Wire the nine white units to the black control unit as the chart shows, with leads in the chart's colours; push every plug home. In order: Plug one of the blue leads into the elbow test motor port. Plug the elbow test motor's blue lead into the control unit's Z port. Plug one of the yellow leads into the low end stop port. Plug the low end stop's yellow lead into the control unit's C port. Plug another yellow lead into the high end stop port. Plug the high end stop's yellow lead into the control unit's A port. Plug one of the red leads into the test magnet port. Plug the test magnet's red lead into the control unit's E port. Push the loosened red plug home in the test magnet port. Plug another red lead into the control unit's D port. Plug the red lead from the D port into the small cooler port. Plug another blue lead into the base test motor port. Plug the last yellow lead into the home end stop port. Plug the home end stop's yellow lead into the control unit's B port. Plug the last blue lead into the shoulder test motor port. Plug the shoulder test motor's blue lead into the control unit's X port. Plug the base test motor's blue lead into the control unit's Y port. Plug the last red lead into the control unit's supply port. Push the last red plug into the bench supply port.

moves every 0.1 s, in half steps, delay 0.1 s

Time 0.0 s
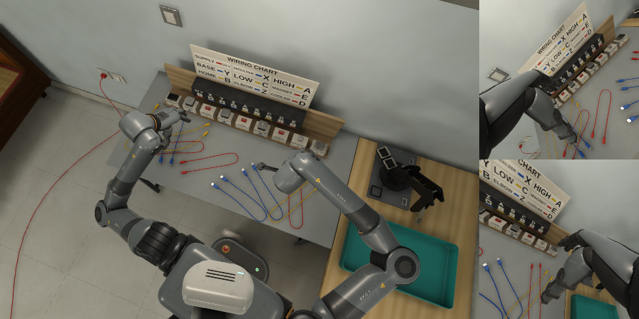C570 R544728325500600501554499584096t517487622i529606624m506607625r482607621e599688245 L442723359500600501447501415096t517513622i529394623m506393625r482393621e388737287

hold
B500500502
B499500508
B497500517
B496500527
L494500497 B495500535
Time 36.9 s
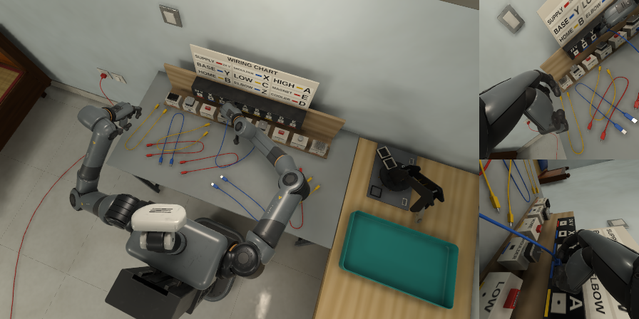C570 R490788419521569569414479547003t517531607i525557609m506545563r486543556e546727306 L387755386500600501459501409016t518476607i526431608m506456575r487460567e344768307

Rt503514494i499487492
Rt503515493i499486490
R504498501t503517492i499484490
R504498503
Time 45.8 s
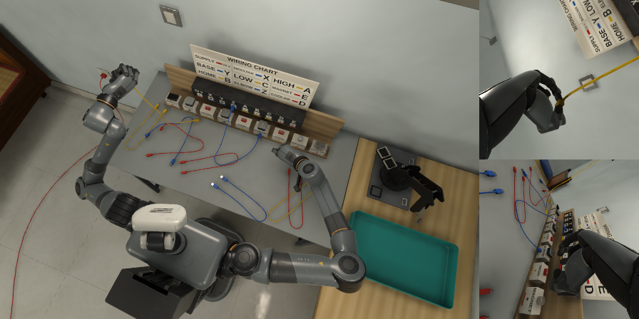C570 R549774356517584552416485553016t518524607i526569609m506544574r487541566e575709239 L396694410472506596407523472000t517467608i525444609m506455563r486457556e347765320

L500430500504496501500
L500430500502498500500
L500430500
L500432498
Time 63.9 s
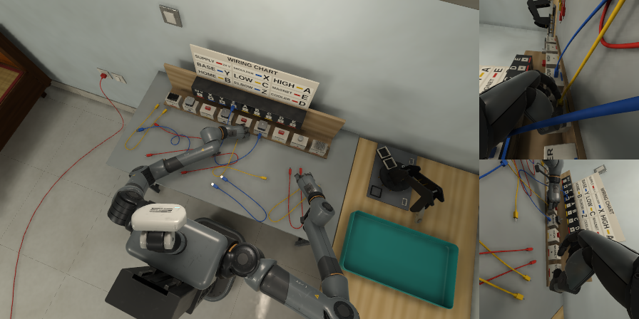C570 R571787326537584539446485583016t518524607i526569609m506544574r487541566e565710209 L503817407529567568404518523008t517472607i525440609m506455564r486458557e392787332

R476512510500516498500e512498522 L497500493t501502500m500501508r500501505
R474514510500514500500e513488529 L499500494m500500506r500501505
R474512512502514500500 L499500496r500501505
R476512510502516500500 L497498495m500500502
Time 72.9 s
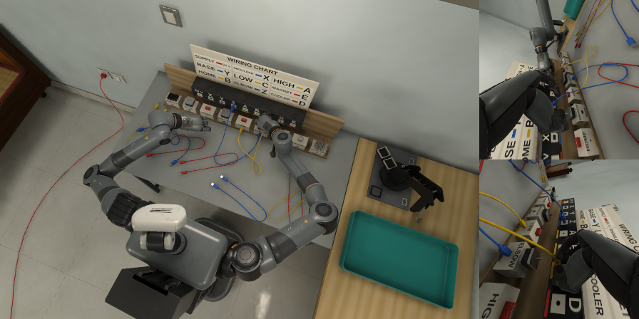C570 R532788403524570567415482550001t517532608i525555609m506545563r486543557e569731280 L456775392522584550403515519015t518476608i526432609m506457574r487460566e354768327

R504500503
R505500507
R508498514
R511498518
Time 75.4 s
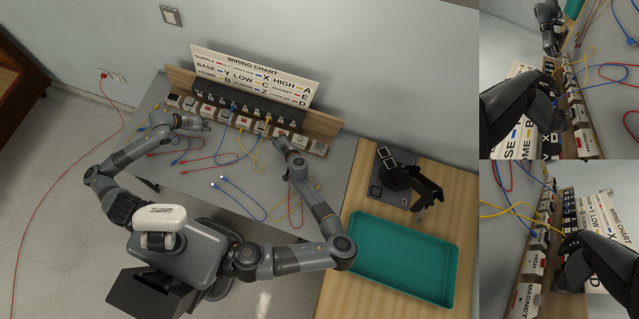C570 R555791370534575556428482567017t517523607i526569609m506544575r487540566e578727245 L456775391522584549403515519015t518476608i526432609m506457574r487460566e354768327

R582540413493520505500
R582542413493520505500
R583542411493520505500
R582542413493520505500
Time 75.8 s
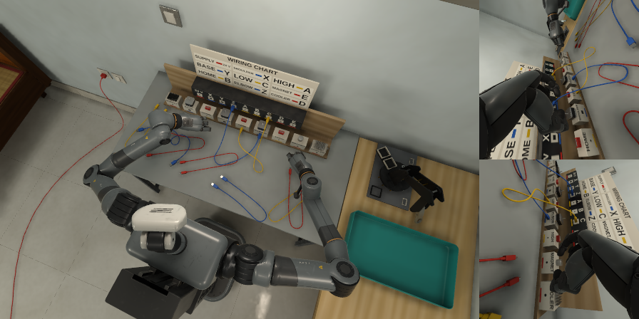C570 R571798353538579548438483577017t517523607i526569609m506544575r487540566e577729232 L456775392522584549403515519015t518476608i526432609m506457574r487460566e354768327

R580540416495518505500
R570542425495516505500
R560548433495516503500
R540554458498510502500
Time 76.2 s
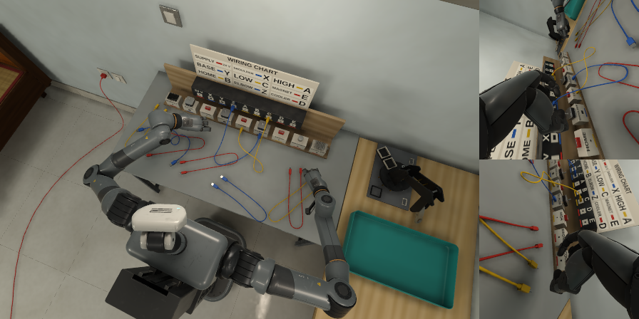C570 R590808334541583539450484585017t517523607i526569609m506544575r487540566e572735216 L456774391522584550403515519015t518476608i526432609m506457574r487460566e354768327

R520558479500506502500
R505540495
R500516498
hold
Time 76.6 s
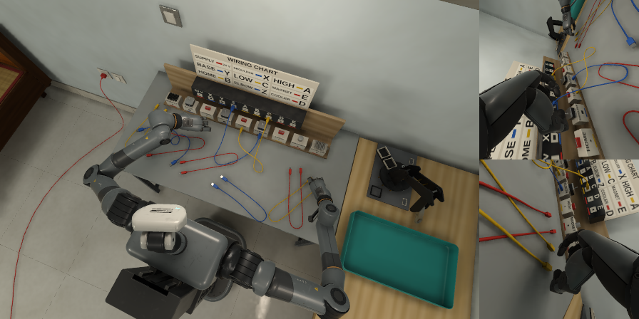C570 R594818329541583537454484587017t517523607i526569609m506544575r487540566e570742214 L456775392522584550403515519015t518476608i526432609m506457574r487460566e354768327

hold
hold
R500506500498498500500
R502514500t501503500i500497500
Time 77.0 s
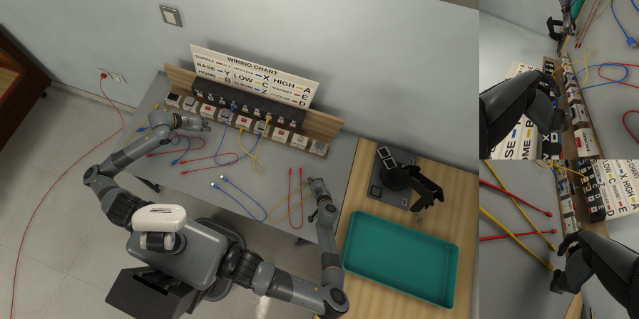C570 R594818329541583537454484587017t517523607i526569609m506544575r487540566e571742215 L456775391522584550403515519015t518476608i526432609m506457574r487460566e354768327

R502522502500496500500t500505500i499495500
R502530500498496500500i499495500
R502526500498496500500t500503500i500495500
R502518500i499495500
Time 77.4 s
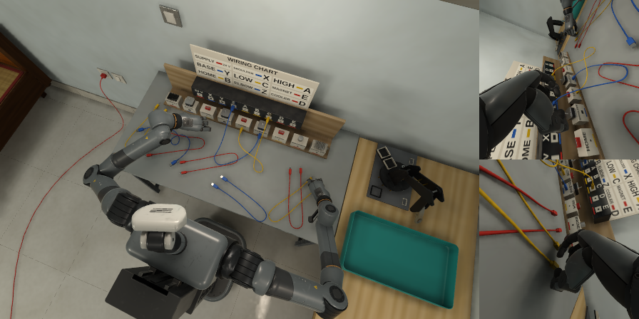C570 R594823330541584537452486586010t517527607i526564609m506544575r487540566e571746216 L456775391522584550403515519015t518476608i526432609m506457574r487460566e354768327

Rt500502500i499495500
R500502500t500502500i499495500
Rt500503500i499495500
Rt500503500i499495500
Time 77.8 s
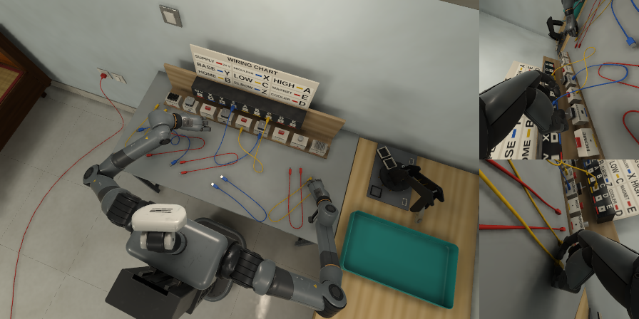C570 R594825330540584537451486586004t517530608i525558609m506544575r487540566e570746217 L456775391522584550403515519015t518476608i526432609m506457574r487460566e354768327

Rt500504500i499495500
Rt501502499i500497498
Rt502509495i500492494m500500498r500500498
Rt503515492i499487490m500500497r500500497
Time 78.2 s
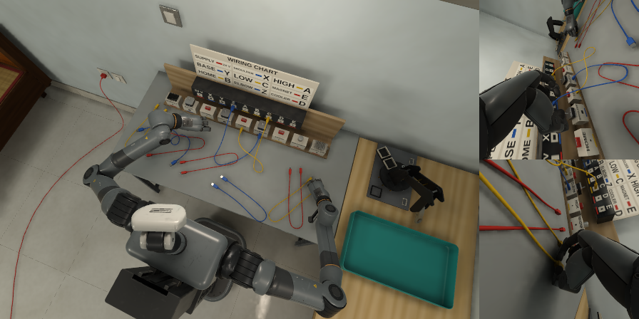C570 R594825330540584537451486586001t517531608i525555609m506544575r487540566e570746217 L456775391522584550403515519015t518476608i526432609m506457574r487460566e354768327

Rt502512495i499489493m500500497
Rt501509496i499491495m500500497r500500497
R500486500t501506497i500494496m500500497r500500497
R498454502502500498500m500500497r500500497
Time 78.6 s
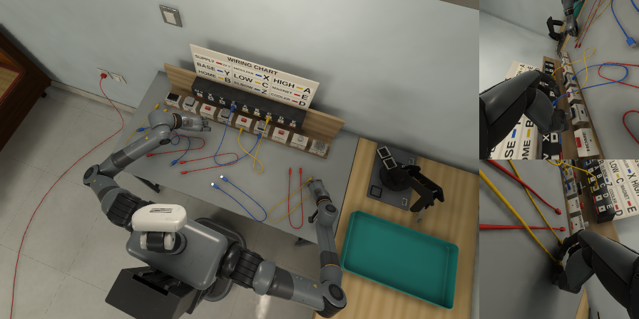C570 R594825330540584537451486586001t517532607i525555609m506544571r487540562e571746216 L456775391522584550403515519015t518476608i526432609m506457574r487460566e354768327

R491420505505500493500m500500497r500500497
R481398507510502488500t501506498m500500497
R467382513515504482500t501507497i499493496m500500497r500501498
R458376519516506478500t501509497i499491495m500500497r500501498
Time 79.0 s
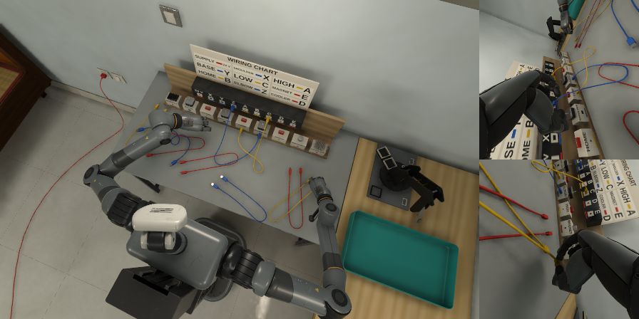C570 R593810330544580540451484586001t517532607i525555608m506544567r487540559e570738213 L456775392522584550403515519015t518476608i526432609m506457574r487460566e354768327

R451372522516506476500t502511496i499490494
R447372525518506477500t502512495i499488493m500501498r500501499e493442491
R445374525518506477500t503514493i499487491e494444497
R447372525518506477500t503515493i499485490r500501499e495452503
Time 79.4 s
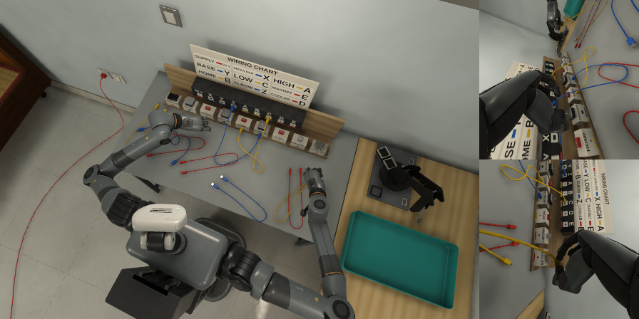C570 R581779336560564548452481586001t517532607i525555609m506545564r487542557e568723208 L456775392522584550403515519015t518476608i526432609m506457574r487460566e354768327

R453372522516506476500r500501499e496468501
R463372516516506476500t503517492i499483489e496484499
R474374512517506474500
R486372508517506474500
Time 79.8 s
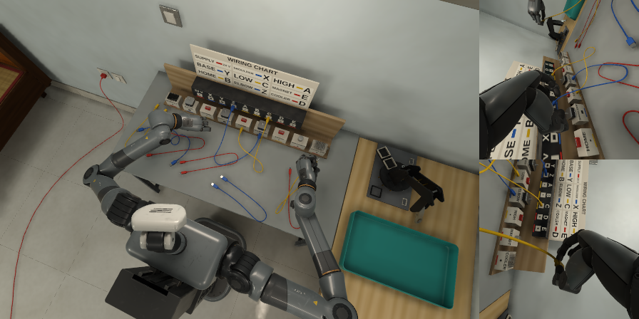C570 R573754340570549552452479585001t517532607i525555609m506545563r486543556e568719208 L456775392522584550403515519015t518476608i526432609m506457574r487460566e354768327

R493374503517506474500
R498376500517506474500t503516493i499485490
R500374500517506474500
R500374502515506474500t502513494i499488492
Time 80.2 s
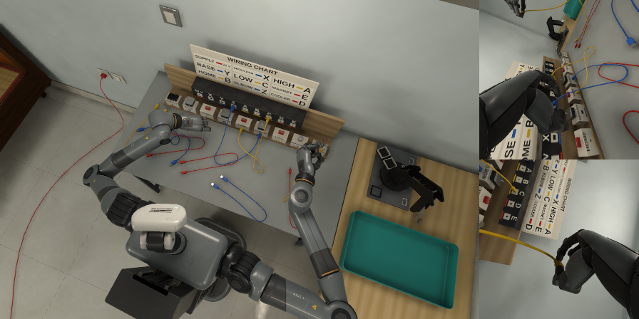C570 R571723340580526553452477584001t517532608i525555609m506545563r486543556e568718208 L456775391522584550403515519015t518476608i526432609m506457574r487460566e354767327

R500376502514506476500t503514493i499486490
R500380500514506478500t503516492i499485489
R498392500511504482500t504518491i499483488
R500408500506504489500
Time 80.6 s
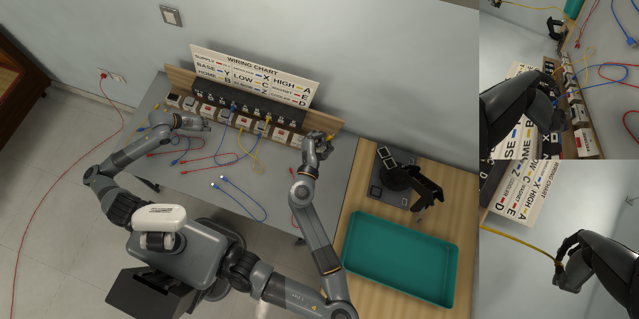C570 R571696340585507551451477584001t517532608i525555609m506545563r486543556e568713212 L456775392522584550403515519015t518476608i526432609m506457574r487460566e354767327

R500418500503502494500t503516492i499484489
R500426500t503517492
R498428500t504518491i499483488
R500428498t503516492i499484489
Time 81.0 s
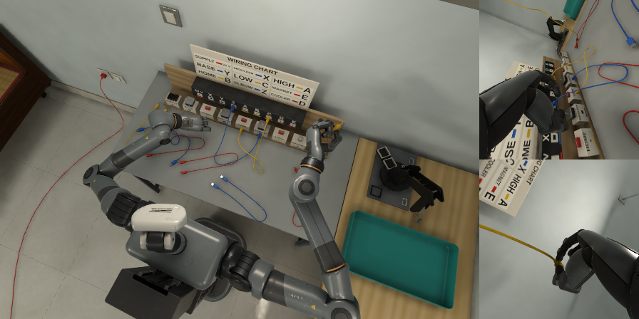C570 R571679340586503550452477584001t517532608i525555609m506545563r486543556e568708215 L456775392522584550403515519015t518476608i526432609m506457574r487460566e354767327

R500430498t503513494i499487491
R500432500t503515493i499485490
R500432500i499486490
R500432500t502512495i499488492
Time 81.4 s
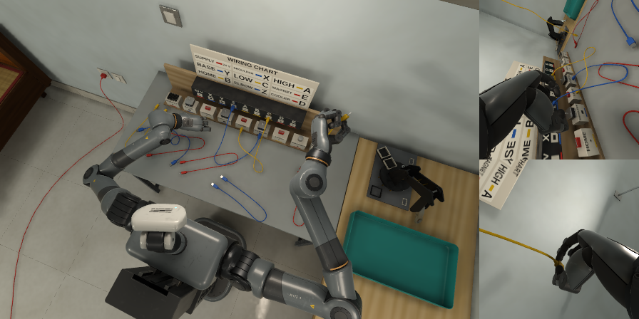C570 R571664340586503551451477584001t517532608i525555609m506545563r486543556e567702218 L456775391522584550403515519015t518476608i526432609m506457574r487460566e354767327

R498442500t502508497i499491495
R498460500
R500476498
hold
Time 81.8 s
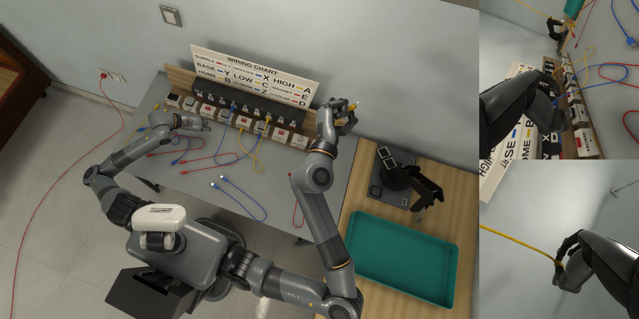C570 R571653340586503550451477584001t517532608i525554610m506545563r486543556e565697220 L456775392522584550403515519015t518476608i526432609m506457574r487460566e354767327

hold
hold
hold
hold
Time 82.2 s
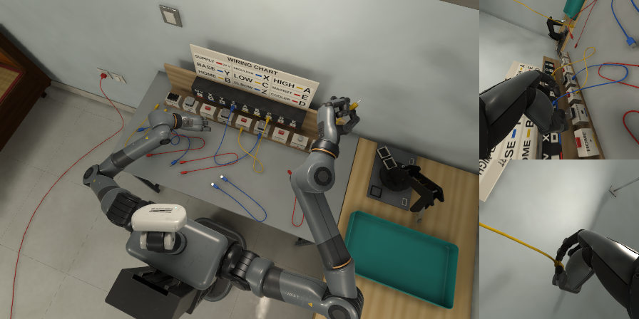C570 R571652340586503550451477584001t517532608i525554610m506545563r486543556e565697220 L456775391522584550403515519015t518476608i526432609m506457574r487460566e354767327

hold
hold
hold
hold
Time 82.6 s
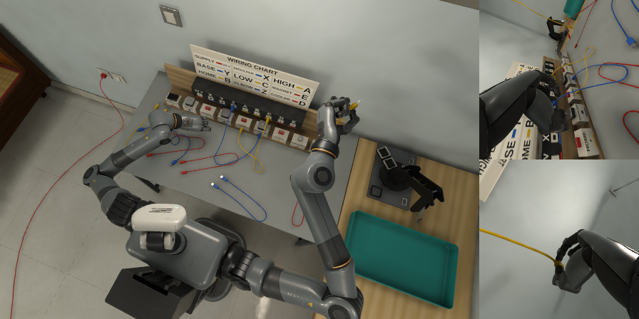C570 R571652340586503550451477584001t517532608i525554610m506545563r486543556e565697220 L456775391522584550403515519015t518476608i526432609m506457574r487460566e354767327

hold
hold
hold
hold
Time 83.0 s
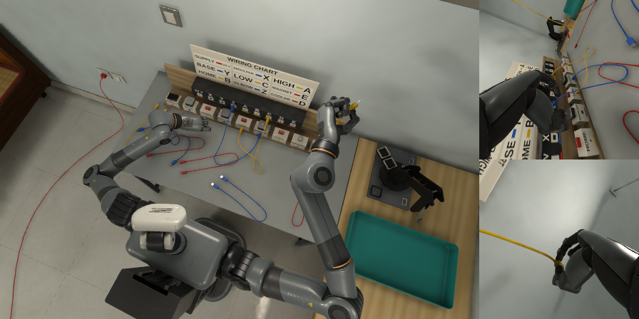C570 R571652340586503550451477584001t517532608i525554610m506545563r486543556e565697220 L456775392522584550403515519015t518476608i526432609m506457574r487460566e354767327

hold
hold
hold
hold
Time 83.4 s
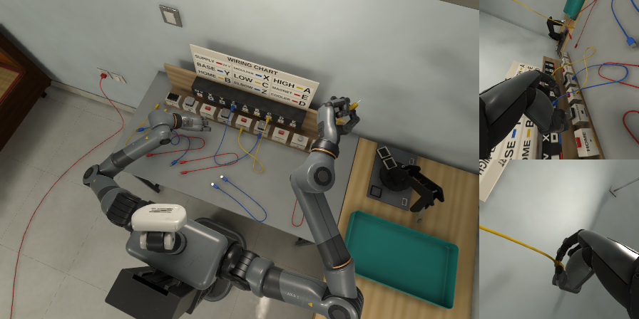C570 R571652340586503550451477584001t517532608i525554610m506545563r486543556e565697220 L456775392522584550403515519015t518476608i526432609m506457574r487460566e354767327

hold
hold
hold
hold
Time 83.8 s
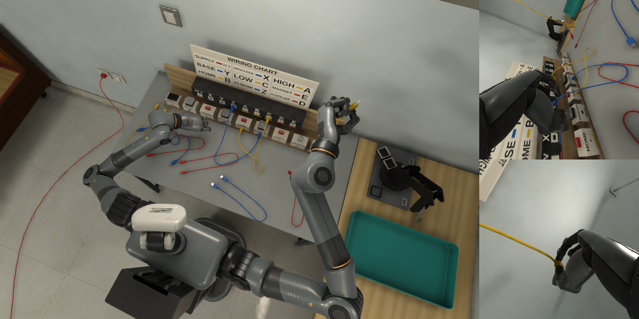C570 R571652340586503550451477584001t517532608i525554610m506545563r486543556e565697220 L456775392522584550403515519015t518476608i526432609m506457574r487460566e354767327

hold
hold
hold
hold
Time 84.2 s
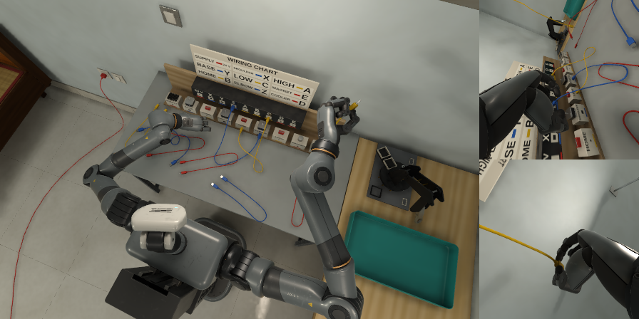C570 R571652340586503550451477584001t517532608i525554610m506545563r486543556e565697220 L456775392522584550403515519015t518476608i526432609m506457574r487460566e354767327

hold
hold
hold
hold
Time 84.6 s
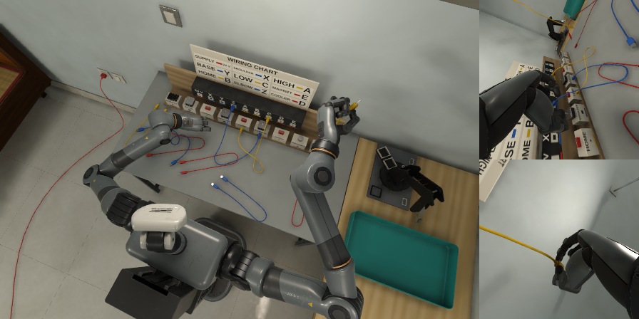C570 R571652340586503550451477584001t517532608i525554610m506545563r486543556e565697220 L456775392522584550403515519015t518476608i526432609m506457574r487460566e354767327

R493492503
R487482506
R476468508
R468458511
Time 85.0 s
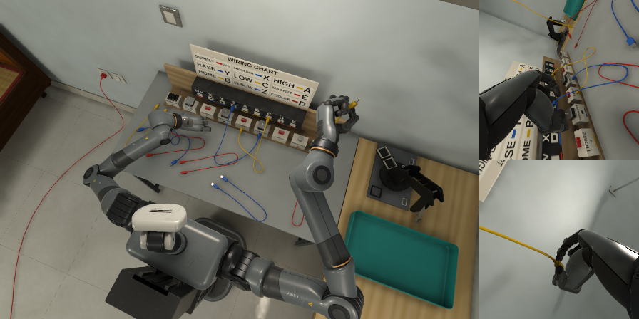C570 R570650341586503550452477584001t517532608i525554610m506545563r486543556e564694222 L456775391522584550403515519015t518476608i526432609m506457574r487460566e354767327

R461450514
R461446515
R463448514
R465452512
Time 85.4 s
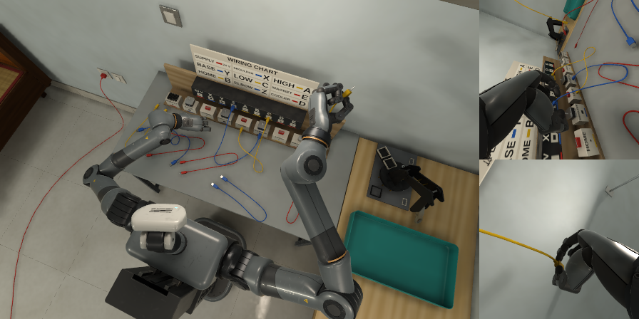C570 R562639344586503550452477584001t517532608i525554610m506545563r486543556e559684227 L456775392522584550403515519015t518476608i526432609m506457574r487460566e354767327

R474464510t503509496i499490493
R483478505t503511495i499489492
R491490503t502508497i499491494
R498496500
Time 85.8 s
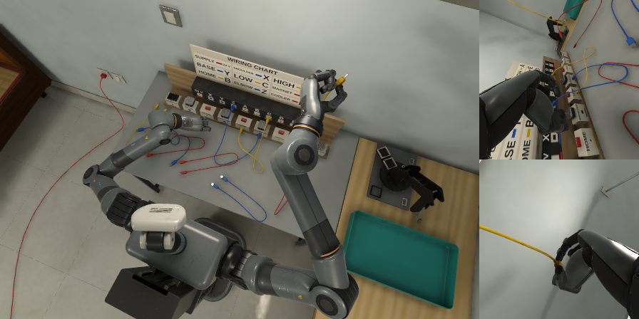C570 R557633346586503550452477584001t517532608i525554609m506545563r486543556e556680229 L456775392522584550403515519015t518476608i526432609m506457574r487460566e354767327

hold
hold
hold
R500500500
